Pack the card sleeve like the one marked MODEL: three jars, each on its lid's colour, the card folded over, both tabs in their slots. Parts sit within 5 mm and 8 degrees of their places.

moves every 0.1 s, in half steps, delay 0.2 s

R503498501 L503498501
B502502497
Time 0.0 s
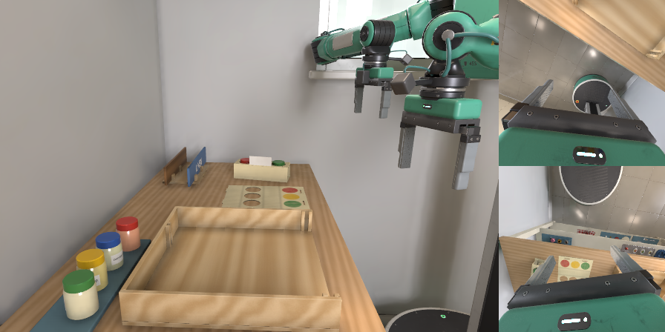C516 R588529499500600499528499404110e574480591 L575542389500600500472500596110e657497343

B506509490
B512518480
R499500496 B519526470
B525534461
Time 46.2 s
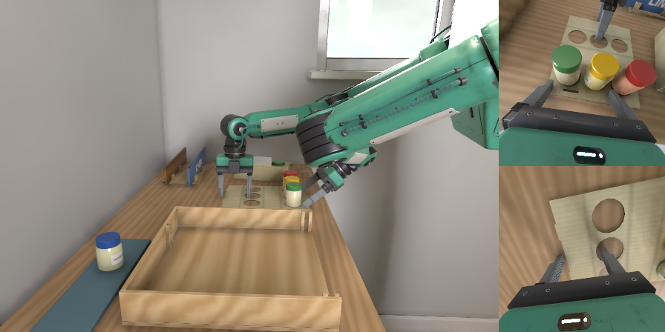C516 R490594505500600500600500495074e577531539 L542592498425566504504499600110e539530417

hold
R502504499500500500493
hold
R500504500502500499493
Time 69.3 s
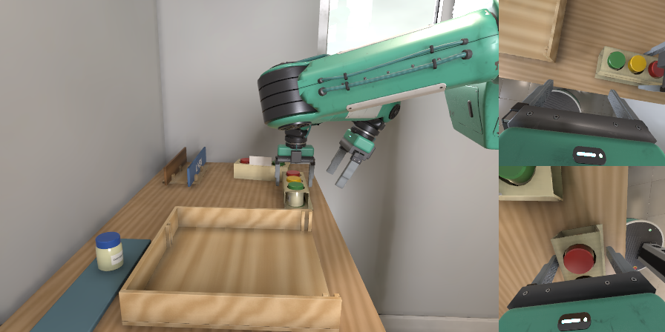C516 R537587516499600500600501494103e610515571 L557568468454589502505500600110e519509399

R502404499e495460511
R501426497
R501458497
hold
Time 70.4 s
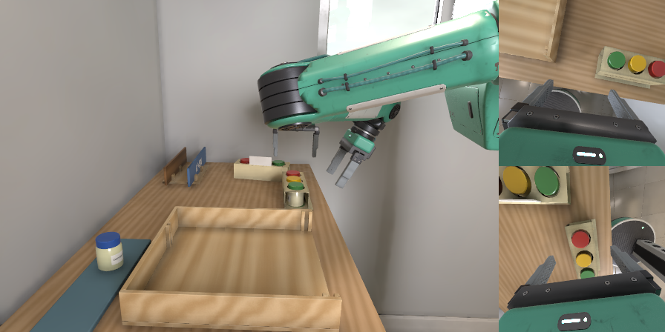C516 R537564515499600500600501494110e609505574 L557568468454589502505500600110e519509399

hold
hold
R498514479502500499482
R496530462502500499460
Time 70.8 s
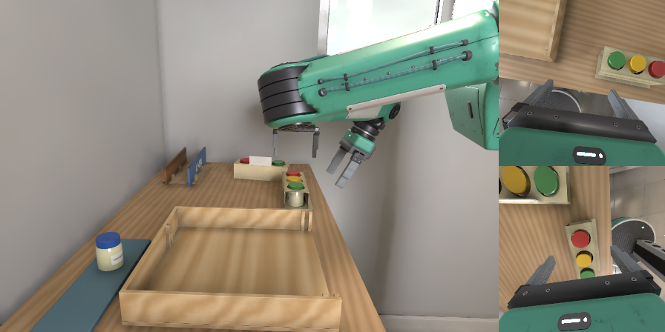C516 R537564515499600500600501494110e609505574 L558568468454589502505500600110e519509399

R494540448500500500471
R494544448500500500482
R498542458
R499538469
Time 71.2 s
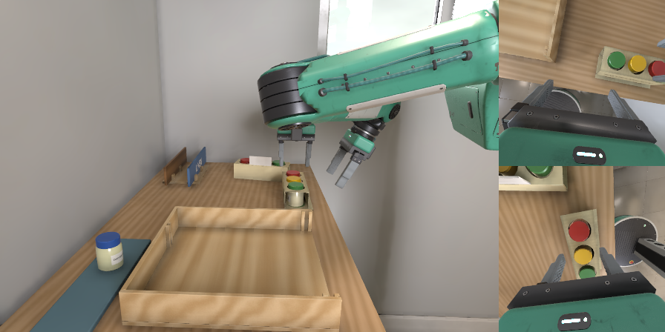C516 R536571507500600500600500494060e605509571 L557568468454589502505500600110e519509399

R501528483
R500520493500502500500
R501508497
R501502497500500500500
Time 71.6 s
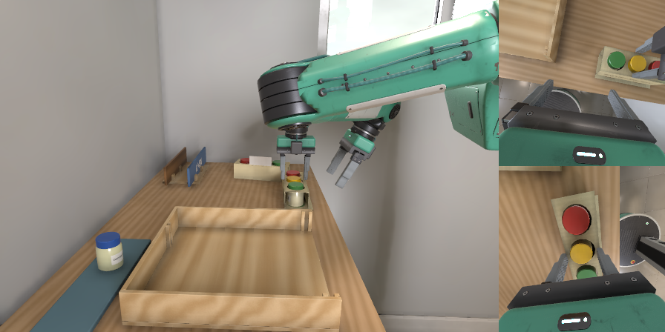C516 R536579502500600500600500494058e601514568 L557568468454589502505500600110e519509400

hold
R502498499500500500481
hold
hold
hold
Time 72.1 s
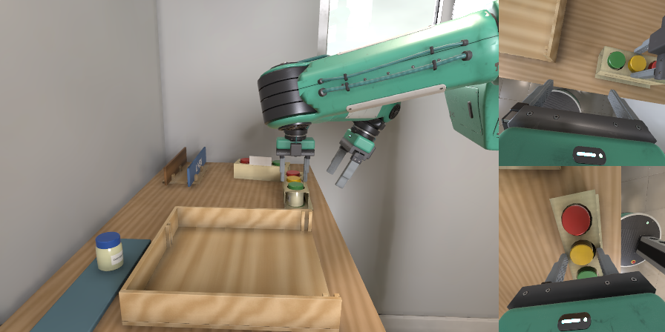C516 R535580502500600500600500494045e601515567 L557568468454589502505500600110e519509400

R503496498
R506494498500500500493
R506494498500500500504
R506496498
R504498499
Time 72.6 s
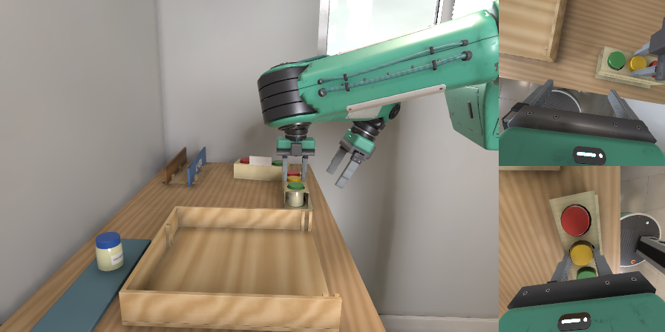C516 R536580502500600500600500494044e601515568 L557568468454589502505500600110e519509400

R504500499
R502500499
hold
R501498497500500500514
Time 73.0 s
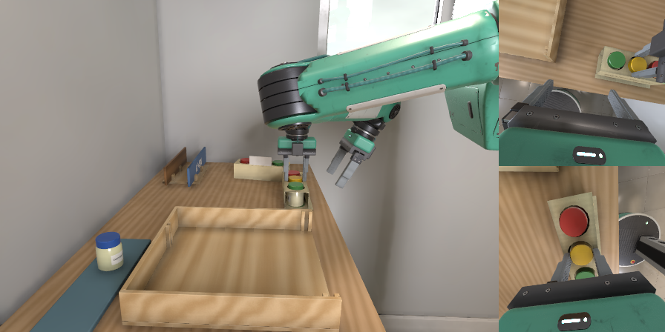C516 R537580503500600500600500494044e602515568 L557568468454589502505500600110e519509400

hold
hold
hold
hold
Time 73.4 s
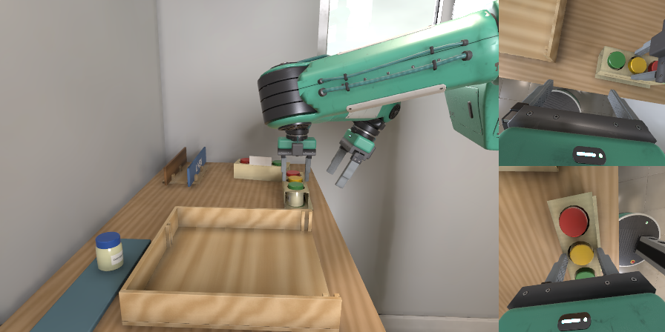C516 R537580503500600500600500494058e602515568 L557568468454589502505500600110e519509400

hold
R502478499
R501456502500500500531e497476507
R501438512
R503432522501500502540
R503442527500500500522
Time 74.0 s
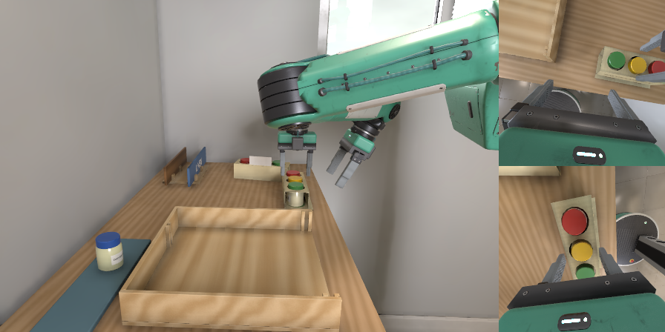C516 R536574503500600500600500494077e602513569 L557568468454589502505500600110e519509400

R503456522
R502476511
R501490502
hold
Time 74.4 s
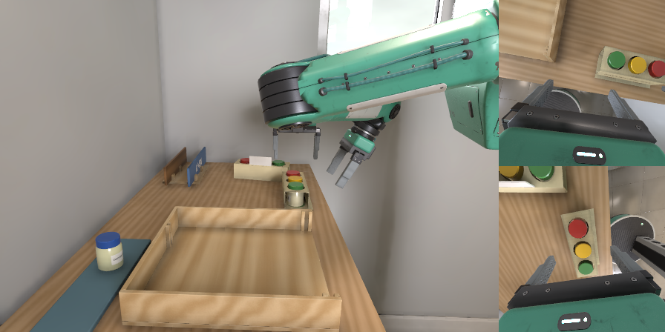C516 R537563509500600500600500494110e604507572 L558568468454589502505500600110e519509400

hold
hold
hold
hold
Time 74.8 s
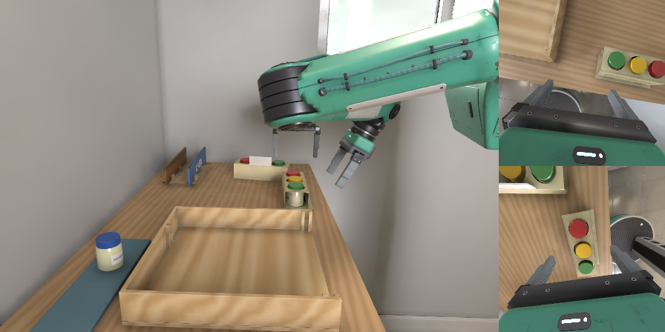C516 R537563509500600500600500494110e605506572 L557568468454589502505500600110e519509399

hold
hold
hold
hold
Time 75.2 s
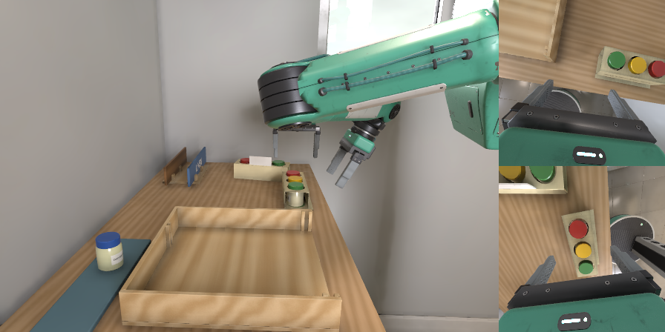C516 R537563509500600500600500494110e605506572 L557568468454589502505500600110e519509400

hold
hold
hold
hold
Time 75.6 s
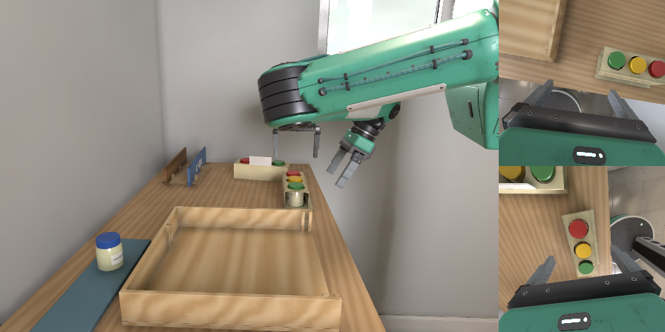C516 R537563509500600500600500494110e605506572 L557568468454589502505500600110e519509400

done
